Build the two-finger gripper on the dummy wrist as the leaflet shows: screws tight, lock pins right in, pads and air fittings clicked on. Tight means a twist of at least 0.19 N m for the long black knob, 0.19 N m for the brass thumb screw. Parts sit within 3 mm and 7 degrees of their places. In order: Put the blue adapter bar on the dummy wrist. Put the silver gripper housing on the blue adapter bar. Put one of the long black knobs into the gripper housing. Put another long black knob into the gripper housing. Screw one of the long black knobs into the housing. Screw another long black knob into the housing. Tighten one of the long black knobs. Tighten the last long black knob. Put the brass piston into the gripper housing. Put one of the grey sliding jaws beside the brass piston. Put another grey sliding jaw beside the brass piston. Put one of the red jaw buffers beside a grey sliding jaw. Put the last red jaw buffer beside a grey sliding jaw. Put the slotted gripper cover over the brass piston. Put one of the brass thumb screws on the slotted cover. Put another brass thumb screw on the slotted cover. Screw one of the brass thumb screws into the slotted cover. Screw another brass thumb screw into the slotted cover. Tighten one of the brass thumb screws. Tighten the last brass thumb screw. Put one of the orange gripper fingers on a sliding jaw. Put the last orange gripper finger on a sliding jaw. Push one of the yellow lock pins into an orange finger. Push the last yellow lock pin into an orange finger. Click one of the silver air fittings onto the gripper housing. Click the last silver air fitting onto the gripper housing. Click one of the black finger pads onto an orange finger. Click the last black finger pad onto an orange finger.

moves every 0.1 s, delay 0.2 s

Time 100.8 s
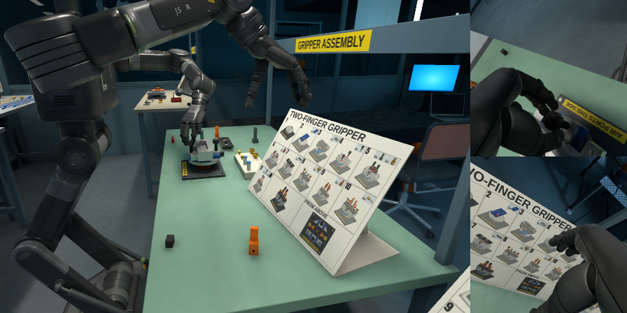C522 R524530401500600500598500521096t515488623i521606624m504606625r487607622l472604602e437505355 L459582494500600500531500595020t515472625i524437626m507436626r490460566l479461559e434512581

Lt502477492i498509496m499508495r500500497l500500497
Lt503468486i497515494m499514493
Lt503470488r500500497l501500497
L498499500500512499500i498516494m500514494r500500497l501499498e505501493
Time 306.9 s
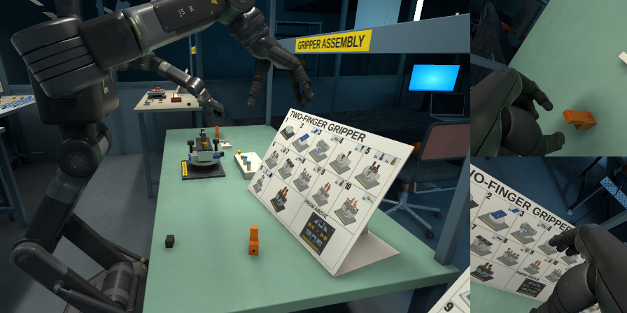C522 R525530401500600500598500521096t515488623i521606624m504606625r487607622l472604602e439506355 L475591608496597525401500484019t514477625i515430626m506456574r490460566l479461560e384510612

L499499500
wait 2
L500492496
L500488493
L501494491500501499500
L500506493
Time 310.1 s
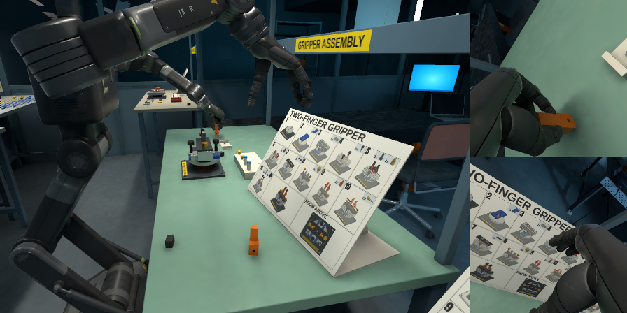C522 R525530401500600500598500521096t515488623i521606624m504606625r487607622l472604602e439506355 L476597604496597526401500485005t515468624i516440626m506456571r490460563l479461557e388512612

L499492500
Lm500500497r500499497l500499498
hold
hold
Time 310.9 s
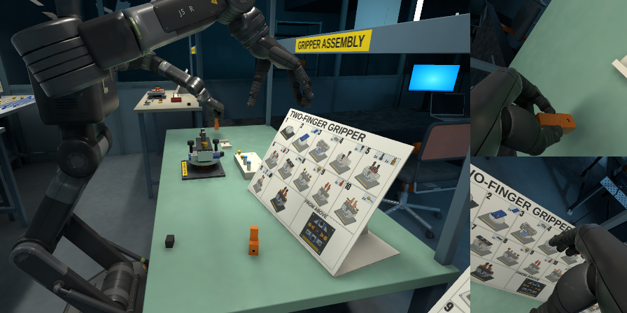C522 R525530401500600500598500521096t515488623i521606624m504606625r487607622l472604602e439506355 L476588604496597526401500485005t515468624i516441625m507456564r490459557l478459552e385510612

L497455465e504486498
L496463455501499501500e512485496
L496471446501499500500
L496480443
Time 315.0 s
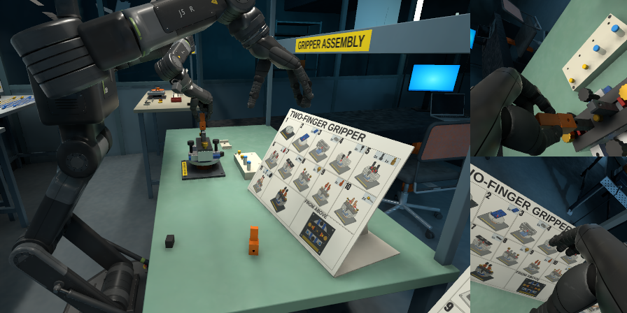C522 R525530401500600500598500521096t515488623i521606624m504606625r487607622l472604602e439506355 L470561501495595532402502478005t515468624i516441625m507455563r490458556l478458551e445492556

L499506500504501499500
L498508500t503485495r500499500
L499508501
L499507501
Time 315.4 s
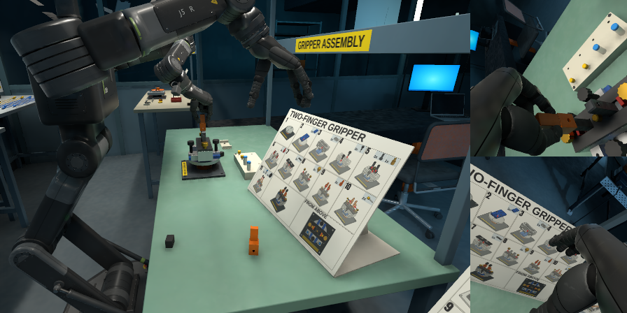C522 R525530401500600500598500521096t515488623i521606624m504606625r487607622l472604602e439506355 L470563501496594535402503479005t515468624i516441625m507455563r490458556l478458551e445492554

L499505501
L499503501
L499502501
hold
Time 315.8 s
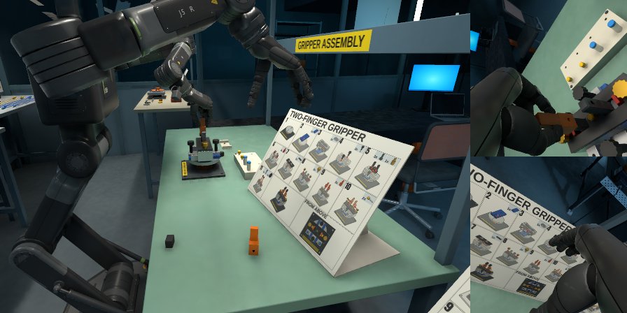C522 R525530401500600500598500521096t515488623i521606624m504606625r487607622l472604602e439506355 L470566501496594535402503479005t516468624i516440625m507455563r490457556l478458551e446494554

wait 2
Rm500499500 Lt501486496
Ri498500500m500485500r500492501l500499501 L499500501
Ri496500500m500453485r500462496l502480507
Ri495500500m501445465r502437471l505448498
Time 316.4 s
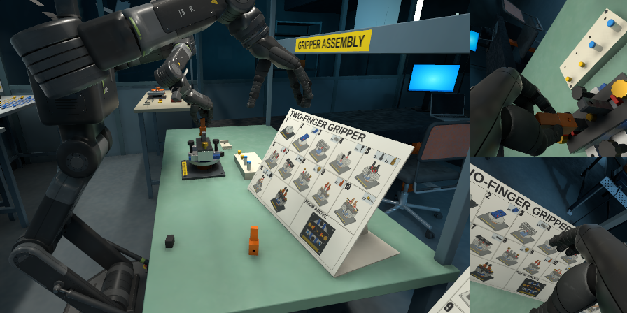C522 R525530401500600500598500521096t515488623i521606624m504606625r487607622l472604602e439506355 L470566501496594535402503479005t516468624i516440625m507455563r490457556l478458551e446495553

Rm502458453r502446450l507437471
Ri498500500m502482464r502473451l505458452
Rr501495472l502487461
Rl500500482
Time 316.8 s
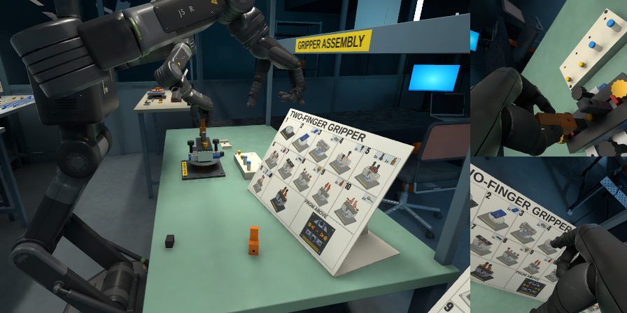C522 R525530401500600500598500521074t515488623i516605624m505549592r489545595l477552600e439506355 L470567501496594535402503479005t516468624i516441625m507455563r490457556l478458551e446495553

hold
Rm500500499r500500499l501500498 Lt501493498i501507498
Lt501500500i500501500
Lt500501500i500499500
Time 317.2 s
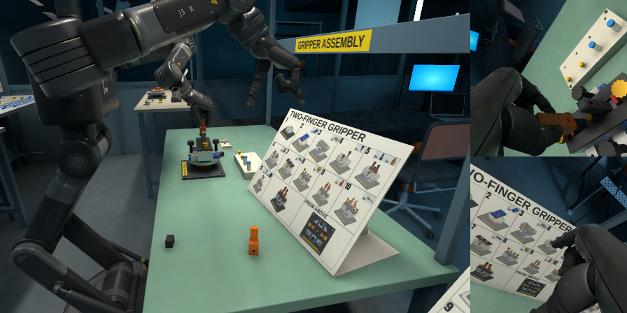C522 R525530401500600500598500521072t515488623i516605624m506544575r490540567l479538561e439506355 L470567501496594535402503479005t516468624i516440626m507455563r490457556l478458551e446495553

Lt500501500i500498500
Lt500502500i500498500
Lt500502500i500497500
R497503498 L498494501t500507500i500493500m500502503r500502503l500500502
R494511493499501500500 L498485502t500505500m500501504r500503504l500501503
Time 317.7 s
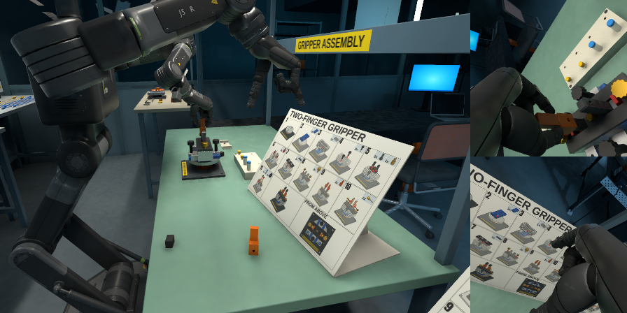C522 R525530401500600500598500521072t515488623i516605624m506544574r490540566l479539560e439506355 L471567501496594535402503479009t516471624i516438626m507455563r490457556l478458551e446495553

R491524487497503499500t500505501i500495501 L499473504t500503500m500501508r500502506l501502506e494482505
R488536484495505499500t500511501i500489501 L500464508499500499500m500501507e490476511
R486545481494506499500t500512501i500489501 L500458516498500499500m500500503l500500503
R486549480493507499500t500513500i500488500 L501455527496500500500m500500502r500500502l500500502
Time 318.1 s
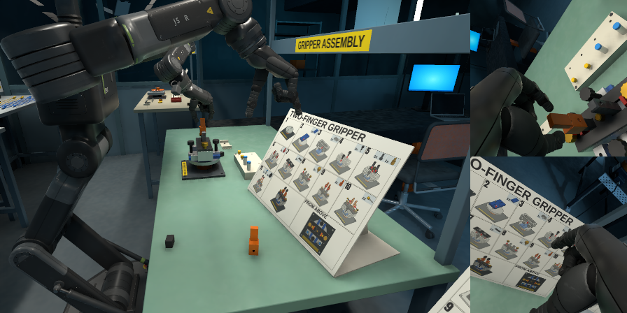C522 R523536397501600498598500519067t515491624i516602625m506544574r490540566l479539560e436507353 L471560502496594535402504479017t515476624i516431626m507457569r490460561l478460555e445492555

R486551481493508499500t500512500i500487500 L503457539495500500500m500500502r500500502l500500502
R487552482492508499500t500513500i500487500 L504464548494500500500r500500502
R487552482493507500500t500514500i500487500 L505474555494500499500m500500502r500500502
R488552481493507500500t500512500i500488500 L505482558495500499500e459503554
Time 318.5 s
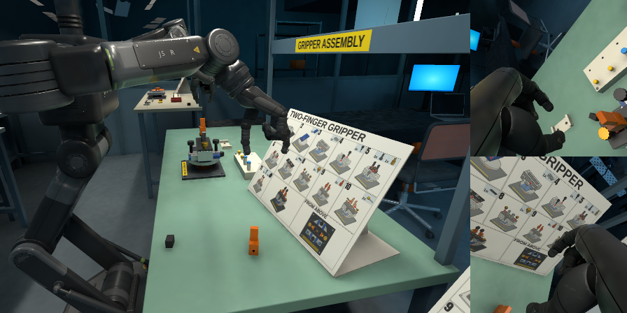C522 R518556389501599489600500509043t515507624i516585625m506544574r490540566l479539560e429511349 L471544513497595530402503479017t515476624i516431626m507457572r490460564l478460558e437483568

R489552483493507500500t500510500i500495500 L505488559495500499500l501501501e456507550
R491550485493507500500t500501500i500496500 L506491559495500500500e454512547
R493544489494506500500t500502500i500497500 L506493560495500500500e453516542
R495536493496504500500 L506493561495500499500
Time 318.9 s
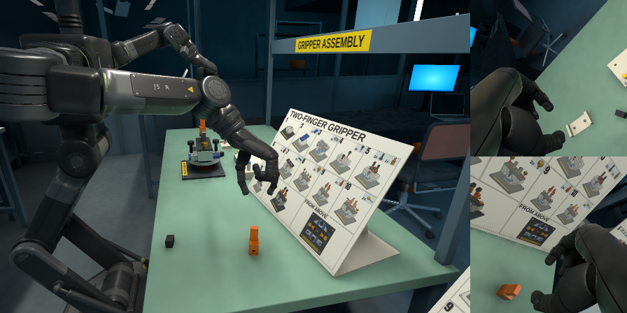C522 R514577381499598479600500499023t515521624i516574625m506544574r490540566l479539560e426514348 L473537535498597523402503479017t515476624i516431626m507457574r490460566l479461559e420484589

R497524497497502499500t501513497i501487497m500500498r500501498l500500498 L505493561495500499500
R498512499t500501500i499500500m500500501r500501500l500500499 L505493561495500499500
R499502501t501511498i501490498m500500499r500500499l500500499 L505493560495500499500
R499498501500500500500t499495501i499506501m500500501r500500501l500500501 L506493561495500499500
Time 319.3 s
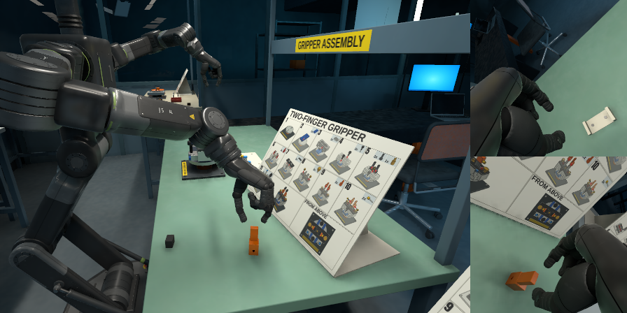C522 R513590378499597474600500494013t516526623i516565624m506544573r490540565l479539559e428517349 L476535558498599516402502479017t515476624i516431626m507457574r490460566l479461560e402491604

Ri499504501 L506493560494500499500e468510511
Rt499494501 L506493560495500499500
R500499500 L506493559495499499500
L505494556495500499500
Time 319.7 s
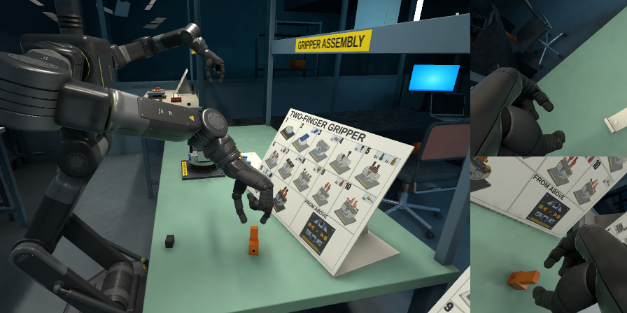C522 R512590378499596474600500494017t515524624i515569625m506543574r490540566l479539559e428518349 L478532581499600508402501479017t515476624i516431626m507457574r490460566l479461560e387497610

L504495549496500499500
L504496540497500499500
L502497527
L501497513
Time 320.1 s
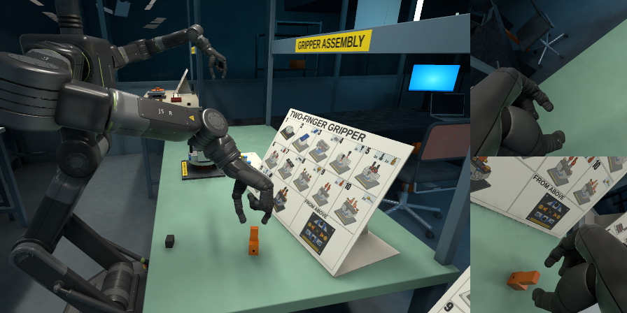C522 R513590379499596474600500494019t515523624i515570625m506543574r490540566l479539560e428518349 L480530602500600502402501479017t515476624i516431626m507457574r490460566l479461560e381500612

L500498503500500500500
hold
hold
hold
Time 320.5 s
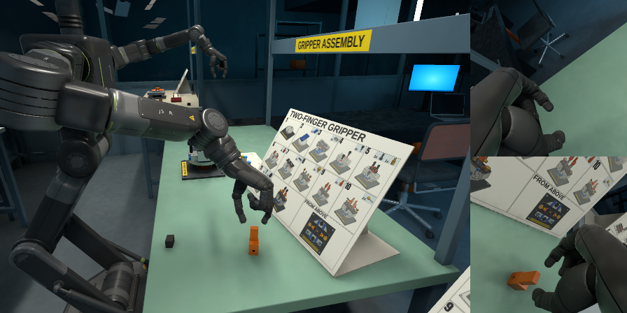C522 R513590379499596474600500494019t515523624i515570625m506543574r490540566l479539560e428518349 L480530607500600501402501479017t515476624i516431626m507457574r490460566l479461560e381501612

hold
L500500499
hold
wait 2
R500509500500501500500
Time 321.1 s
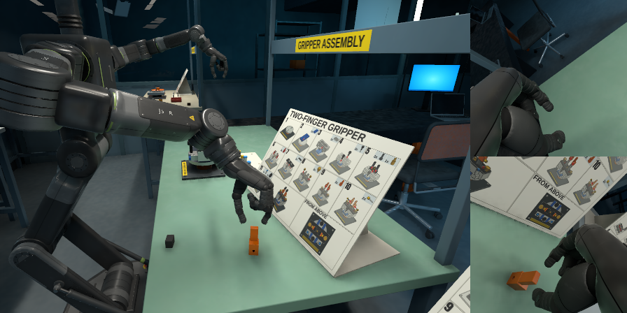C522 R513590379499596474600500494019t515523624i515570625m506543574r490540566l479539560e428518349 L480530607500600501402501479017t515476624i516431626m507457574r490460566l479461560e381501612

R500518500
R500523500
R500519499501501500500t500503500i500497500
R500514499t500502500
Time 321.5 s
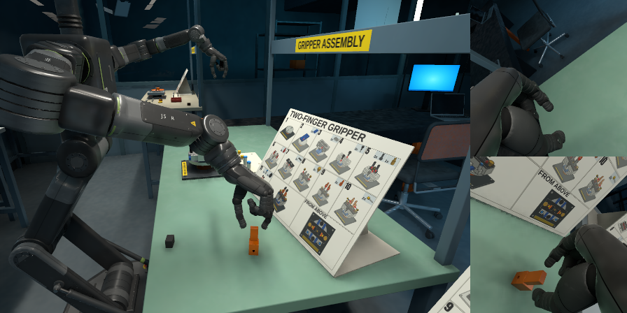C522 R513596379498596474600500493019t515523624i515570625m506543574r490540566l479539560e429519350 L480530607500600501402501479017t515476624i516431626m507457574r490460566l479461560e381501612

R499510500t501507499i501493499m500500499r500500499l500500499
R499505501t500503500i500497500m500500501r500499500l501500500
Rt500504499i500495499m500500499r500500499
Rt499499501i499501501m500500501r500500501
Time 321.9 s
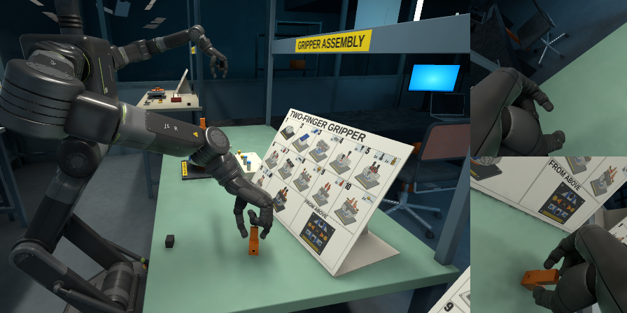C522 R513600378498597475600500493012t515527624i516566625m506543574r490540566l478539559e430520350 L480530607500600501402501479017t515476624i516431626m507457574r490460566l479461560e381501612

Rt500501500i500498500r500501500
Rt500505499i501494498m500500499r500500498l500500498
Rt500503500i500495500m500501500r499500500l499500500
Rt500503501r500500501l500500501
Rt500501500i499500500m500500501r500500501l500500501
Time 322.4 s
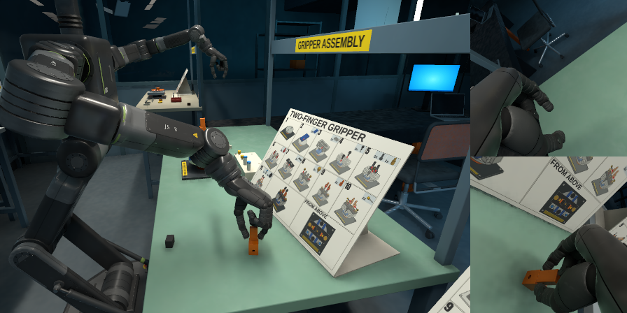C522 R513601378498597475600500493007t515530624i516561625m506543573r490540565l479539558e430521350 L480530607500600501402501479017t515476624i516431626m507457574r490460566l479461560e381501612

Rt501506498i501494497m500500498r500500498l501501498
Rt501512496i502489495m500500497r500500497
Rr500500497l501500497
Rt501512497i502489497m500500497r500500497l501500498
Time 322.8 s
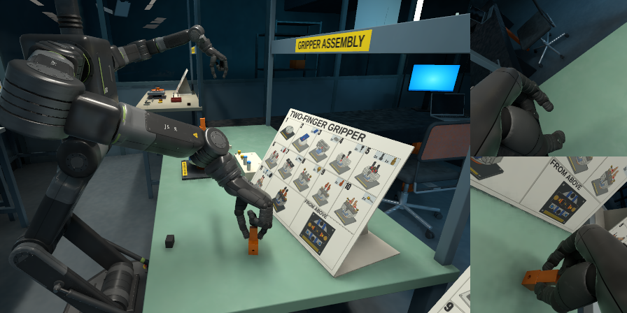C522 R513601378498597475600500493006t515531624i516560625m507544573r490540565l479539558e430521350 L480530607500600501402501479017t515476624i516431626m507457574r490460566l479461560e381501612

R500496500m500500497r500500497l501500498
R500493500m500500497r500500497l500500498
R500488500m500500497r500500497l500500498
R499484500
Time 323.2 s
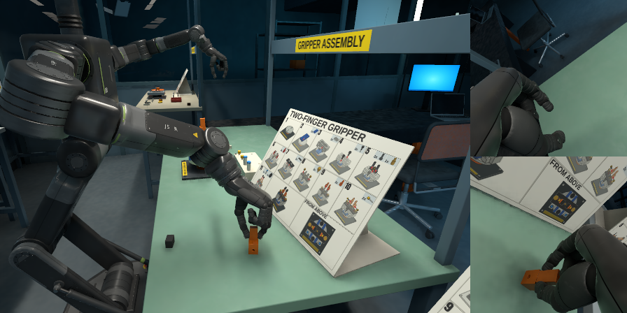C522 R513600378498597475600500493005t515532624i516560625m507544569r490540561l479540555e430521350 L480530607500600501402501479017t515476624i516431626m507457574r490460566l479461560e381501612

R499478500m500500497r500501497l500501498
R499475500
R500482500m500500497l500501498
hold
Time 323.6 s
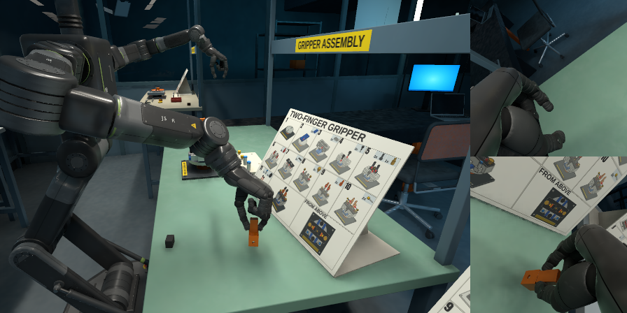C522 R513593378498597475600500493005t515532624i516560625m507544566r490540558l479540553e429519349 L480530607500600501402501479017t515476624i516431626m507457574r490460566l479461560e381501612

R500498500m500501498r500501499l500501499
hold
hold
R499487501r499501499
R498474503499499500500
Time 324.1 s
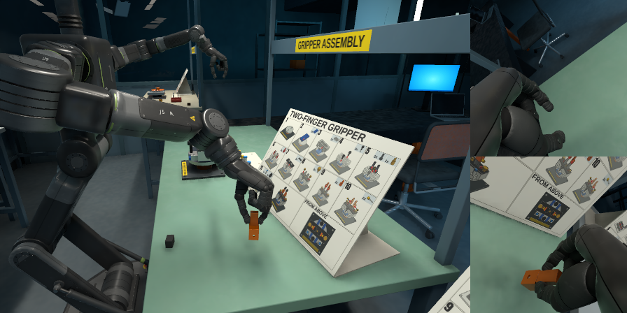C522 R513590378498597475600500493006t515532624i516560625m507545563r490542557l478542551e428518349 L480530607500600501402501479017t515476624i516431626m507457574r490460566l479461560e381501612

R496460510499498500500
R493456519499497500500e498490498
R489457531500497500500e503491501
R486463540499497500500e510493504
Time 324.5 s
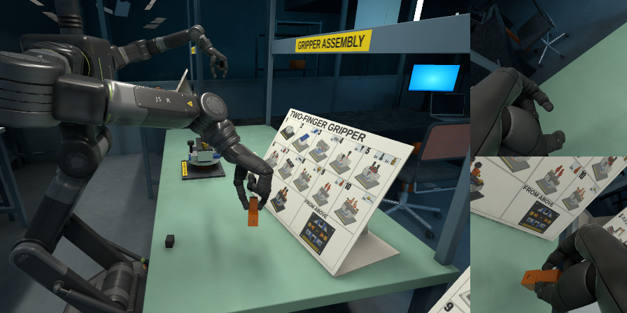C522 R512578382499596474600500495006t515532624i516560625m507545563r490542556l478542551e426515348 L480530607500600501402501479017t515476624i516431626m507457574r490460566l479461560e381501612

R483472548499497500500
R482479553499497500500
R481487555499497500500
R482492555499497500500
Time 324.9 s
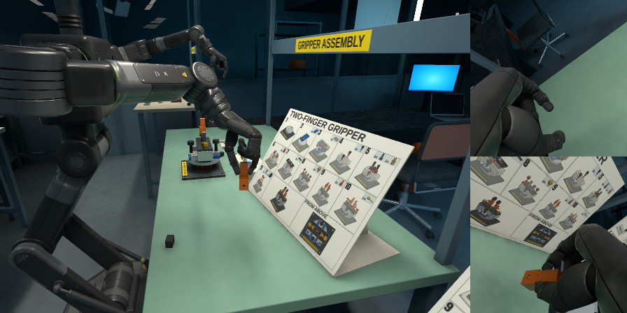C522 R506567397500596473600499498006t515532624i516560625m507545563r490542556l478542551e429514349 L480530607500600501402501479017t515476624i516431626m507457574r490460566l479461560e381501612

R481494555499497501500
R481494556500497501500e538501528
R481494555500497500500e539499533
R480494556499496500500e540497536
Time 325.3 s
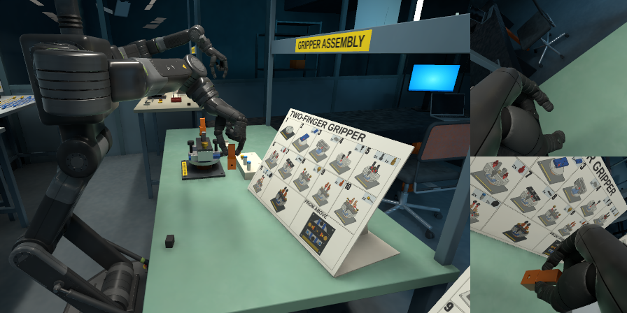C522 R498563421502596472600499503006t515532624i516560625m507545563r490542556l478542551e445515359 L480530607500600501402501479017t515476624i516431626m507457574r490460566l479461560e381500612

R480495555499496500500
R480493556499497500500
R481493555500497500500e536499553
R480494555500497500500e533487555 Le499497500
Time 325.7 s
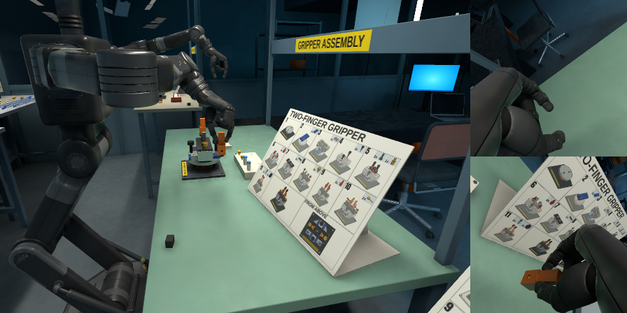C522 R491561440503596471600499508006t515532624i516560625m507545563r490542556l478542551e456514371 L480530607500600501402500479017t515476624i516431626m507457574r490460566l479461560e381501612

R480494554500497500500e528473559
R480493554499497500500e523462561
R480495555499497500500e516458567 Le501500500
R480495555500496500500e508458567
